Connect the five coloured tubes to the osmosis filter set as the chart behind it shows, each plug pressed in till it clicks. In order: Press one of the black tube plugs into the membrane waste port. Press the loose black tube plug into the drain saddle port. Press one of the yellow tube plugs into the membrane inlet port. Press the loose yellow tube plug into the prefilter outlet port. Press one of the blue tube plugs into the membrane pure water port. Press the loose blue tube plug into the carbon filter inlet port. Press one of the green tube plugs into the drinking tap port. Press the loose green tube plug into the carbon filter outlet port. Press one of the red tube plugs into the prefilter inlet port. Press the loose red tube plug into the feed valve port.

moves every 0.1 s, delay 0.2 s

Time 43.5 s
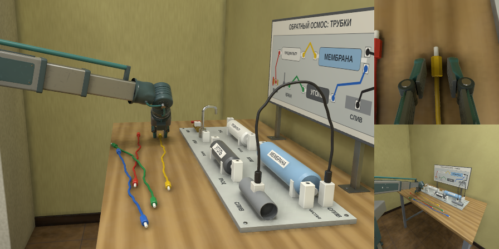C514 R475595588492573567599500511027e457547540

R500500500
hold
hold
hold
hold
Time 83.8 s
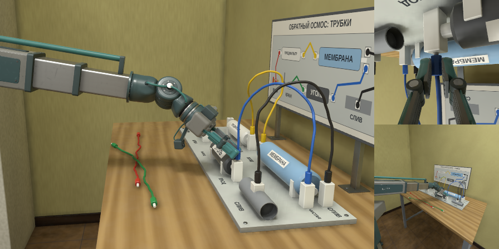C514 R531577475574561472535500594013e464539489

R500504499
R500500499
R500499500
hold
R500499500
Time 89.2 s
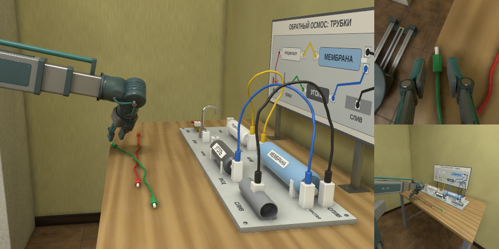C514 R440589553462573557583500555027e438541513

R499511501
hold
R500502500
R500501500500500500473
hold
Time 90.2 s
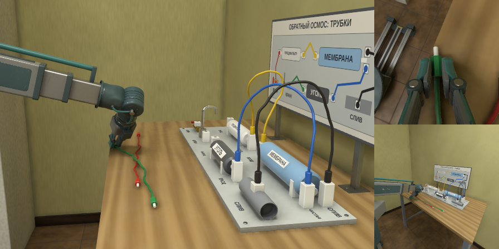C514 R439595555463573558584499555013e437547515

hold
R504487501496497498500
R509474502493494495500
R517466504489490492500
R524467505487487490500
R530472506485486488500
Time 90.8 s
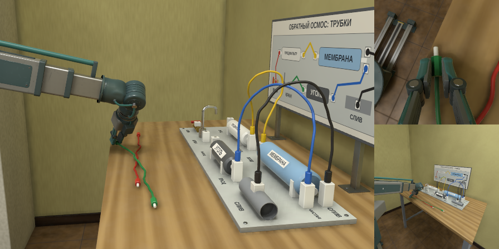C514 R441590555463577553582499558013e438543516

R535478507485485487500
R536482507485485486500
R537486507486485486500
R537489507487485485500
R538490507488485484500
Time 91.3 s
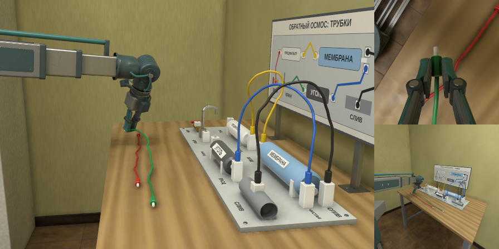C514 R455579558471592527567500574013e448525533

R538492507488485483500
R538492507489485483500
R537493507489485483500
R537494506490485482500
R537494506491485482500
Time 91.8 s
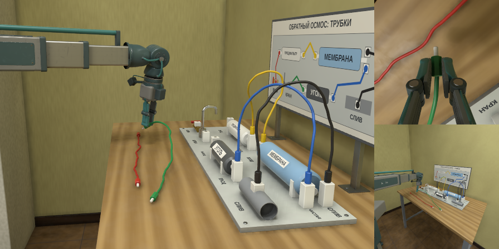C514 R470576560489599507550500587013e454519545

R537494506492485481500
R538494506493485481500
R537495506493485480500
R537495506494485480500
R537495506495485480500
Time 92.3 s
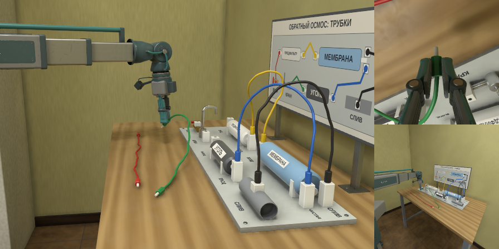C514 R483574563511599496533500594013e455517552

R537495505496485480500
R537495505497485480500
R537496505498485480500
R536496505498485479500
R535499505499485479500
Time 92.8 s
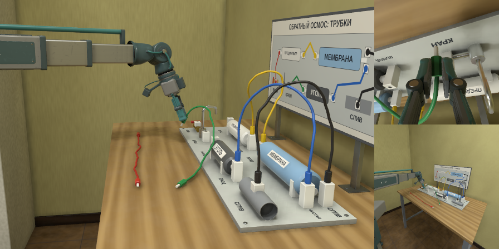C514 R500572565541591496510500599013e455519555

R533501504500485480500
R529504503501487481500
R524508503501488483500
R516513502501490487500
R510514501501493490500
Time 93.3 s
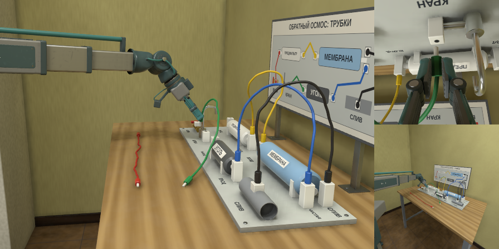C514 R512572567562578505492500600013e455525552

R505512500501495494500
R502506500501498497500
hold
hold
hold
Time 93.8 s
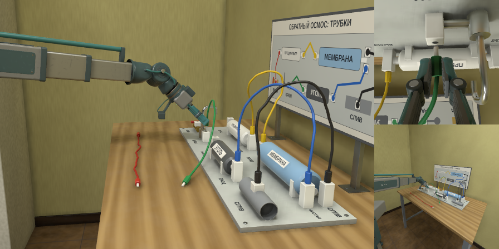C514 R516576567570571512484500599013e454533549

hold
hold
hold
hold
hold
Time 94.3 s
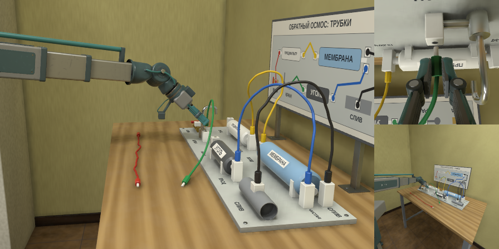C514 R515576567570571512484500599013e454533549

R499502499500500499500
R499504498
R499507498
R499508499
R500509500
R500509500
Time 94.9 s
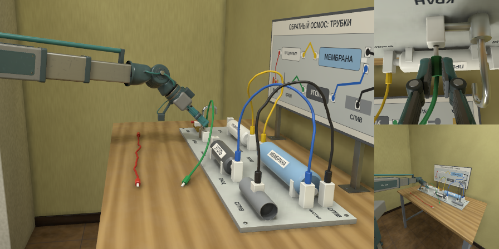C514 R515578567570570512484500599013e453534548

R500511500500500500500
R500511500
R500511500
R500513500
R500513500
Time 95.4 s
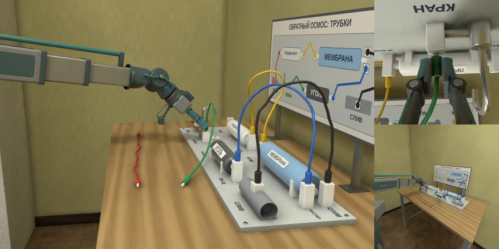C514 R515580567571569512484500599013e453537548

hold
R501504500
R501500500
R501499500
hold
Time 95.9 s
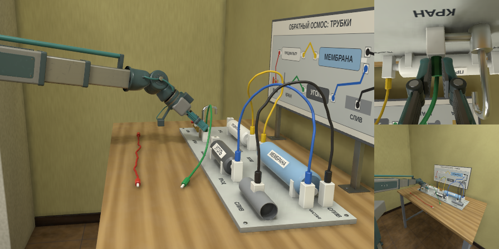C514 R515581567572569512484500599013e452538548

R500499500
hold
hold
R500499500500500500511
hold
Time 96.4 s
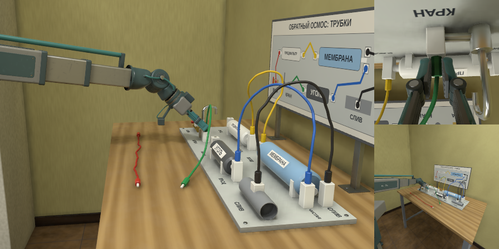C514 R515581567571570512484500599013e453538548

hold
hold
hold
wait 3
R491490497500499502503
R482479492499497504500
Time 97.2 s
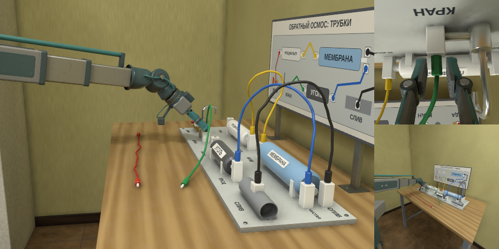C514 R515581567571570512484500599024e453538548

R470470481498493508500
R463468471497490512500
R462476461496488516500
R464484455495486518500
R470492450494485519500
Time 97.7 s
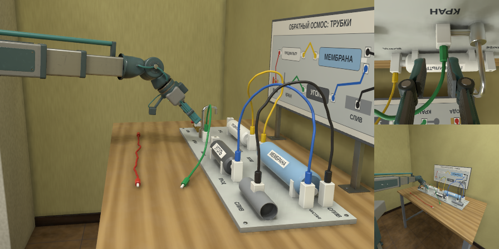C514 R504571559561578515475500597027e447525539

R474498448493485520500
R479502448492485520500
R483505448491485520500
R487506448490484519500
R490506448489484519500
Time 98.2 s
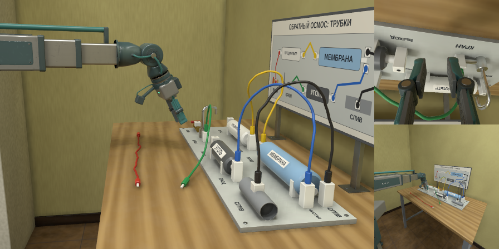C514 R494570541537591517458500591027e449518524

R493506449488485518500
R496506449487485518500
R499506450487485517500
R502506450486485516500
R504506451485485516500
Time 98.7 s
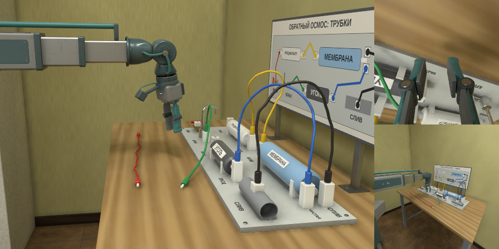C514 R491572518508599507437500578027e461516509

R507506452485485515500
R510506453484485515500
R513506453483485514500
R515507454483485513500
R517508455482485512500
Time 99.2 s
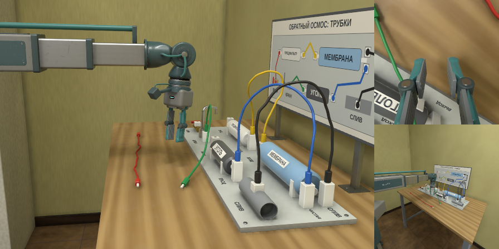C514 R493575499488598486422500563027e475518503

R519510457482485511500
R521512461482485510500
R519516468483486509500
R515518476484488507500
R509515486489492505500
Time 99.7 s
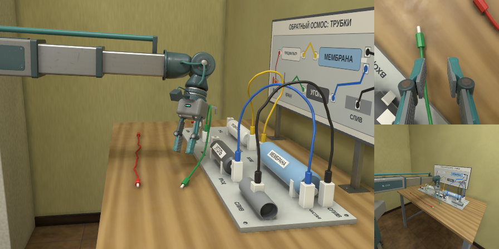C514 R501579482479589460411500546027e488526502

hold
hold
hold
hold
R498510493499500500500
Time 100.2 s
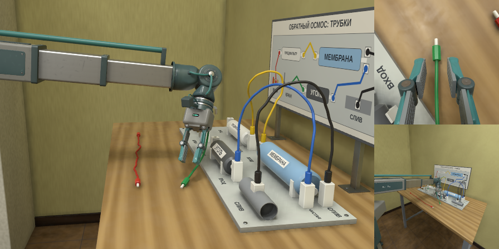C514 R503582478478584450408500539027e490532503

R495519487
R494526484498500500500
R494526487
R496523492
R498518496
R499512498
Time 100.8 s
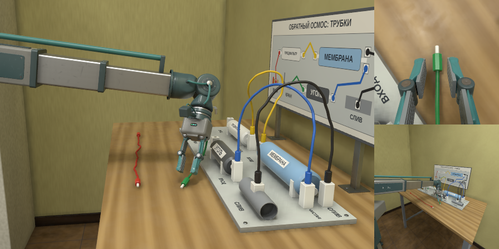C514 R501589474478583448408500539027e489538500

hold
hold
R500500500500500500473
hold
hold
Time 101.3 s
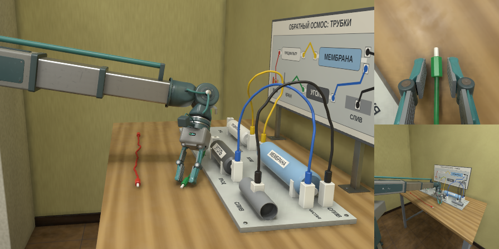C514 R501594473478583448408500539027e488543500

hold
hold
hold
hold
hold
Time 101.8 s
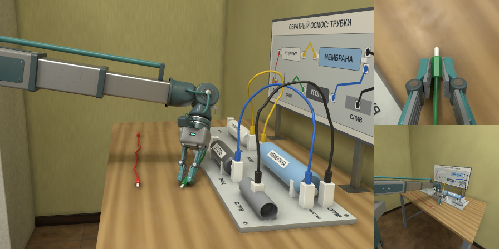C514 R501594473478583448408500539013e488543500

R502487503503500499500
R503473507507501497500
R506461516513501495500
R509458524518502493500
R512462533521502491500
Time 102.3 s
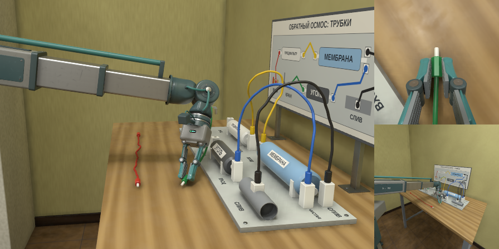C514 R501589474479585452408500540013e488535499

R515468537522503490500
R516476540522503489500
R516481541523503489500
R516485542523502489500
R516488542523502489500
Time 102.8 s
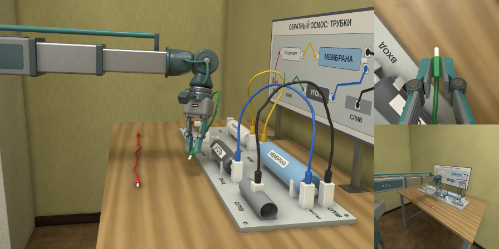C514 R506576486489596475409500542013e487521498

R516490542523502489500
R516492542523502489500
R516493541523502489500
R515493541523503488500
R515493541523503488500
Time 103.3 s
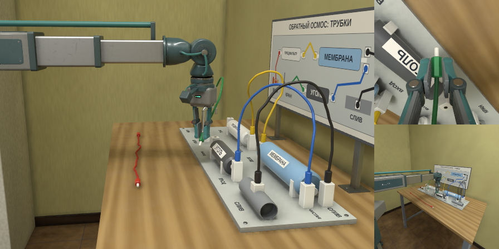C514 R513571505505599509411500545013e485515497

R515493542523503488500
R516494541522502488500
R515496540522502488500
R513501534520502489500
R510506528518502490500
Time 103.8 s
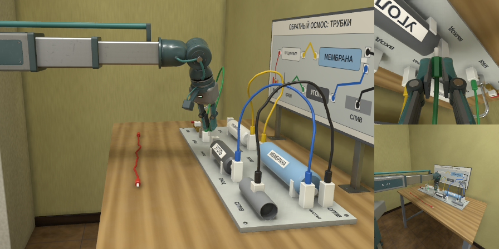C514 R519568521521590538413500549013e482518497

R507512519514502492500
R504515512510502494500
R502512506506501496500
hold
hold
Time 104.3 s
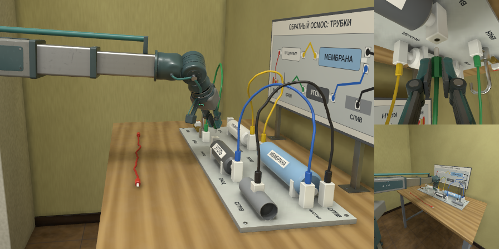C514 R523571530532577555414500551013e479525497

hold
hold
R499502499499500499500
R498504498499500498500
R498506498
R499508499
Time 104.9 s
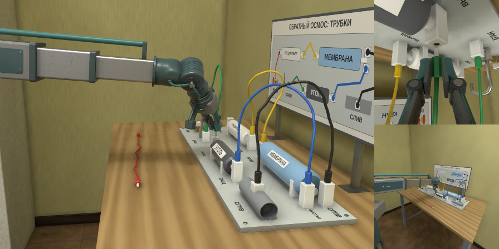C514 R523573531534575556414501551013e479528496

R500509500
R500509500
R500510500
R500512500
R500512500
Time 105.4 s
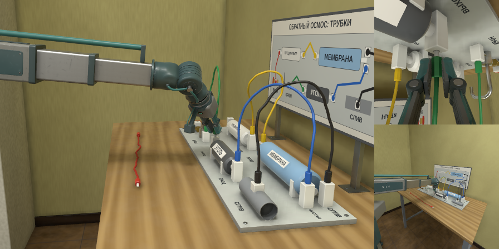C514 R522575531535575557414502551013e478530496

R500513500
R500513500
hold
R500505500
R500500500
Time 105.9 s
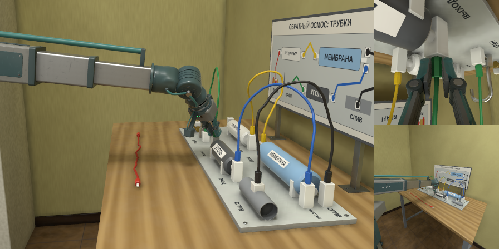C514 R522578531536574557414502551013e477533496

R500499500
hold
R500499500
hold
hold
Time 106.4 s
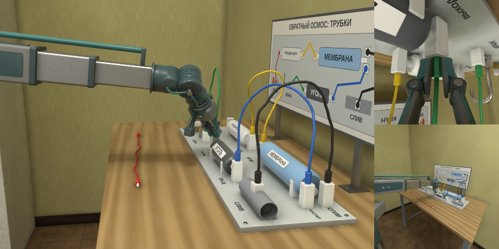C514 R522578531535575556414502551013e477532496

hold
R500499499500500500511
hold
hold
hold
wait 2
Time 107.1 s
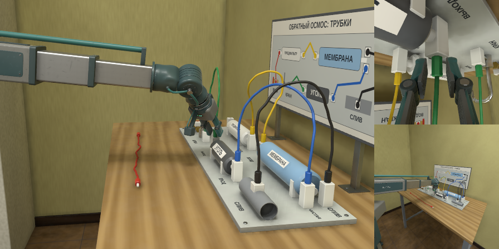C514 R522577530535575556414502551024e478532496

R496490494498499501500
R491479487496498502500
R483470477492496505503
R476468470488494507500
R472475467484492509500
R471484468482491510500
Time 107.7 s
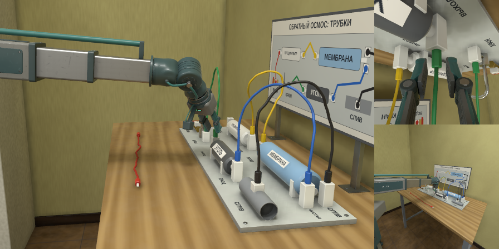C514 R520572527532578554413502549024e477526494

R471494470480490510500
R471500473480490509500
R472504474479490509500
R472505475479490508500
R473505475478490508500
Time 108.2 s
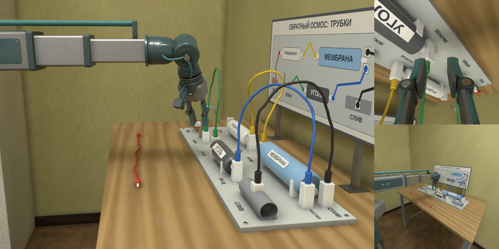C514 R509566515516592536407501538027e474514492

R472505475478490507500
R472505476478490507500
R472506476478490506500
R472506476478490505500
R472507476478490504500
